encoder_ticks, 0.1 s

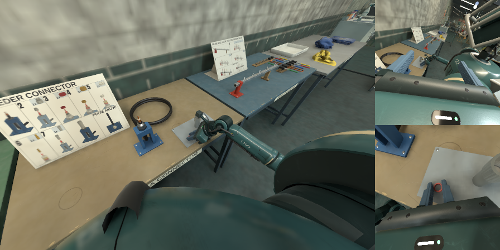R joints 10 37 -21 106 -126 59 -21, 480 -185 20, 47 49 -73, 71 -70 -1, 21. L joints 22 51 72 140 -37 87 19, 168 252 498, 45 -89 -7, -89 -45 9, 110. Torso joints 428. Base. Head -21 47. Camera 104 -28 537, 64 -24 -73, -35 -94 0
2158,2474,1805,3258,612,2717,1805,21,2294,2630,2867,3641,1629,3041,2268,110,428,0,0,2048,1814,2577

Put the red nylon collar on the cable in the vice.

2168,2483,1810,3278,619,2737,1819,0,2294,2630,2868,3641,1629,3042,2268,110,428,0,0,2048,1815,2577
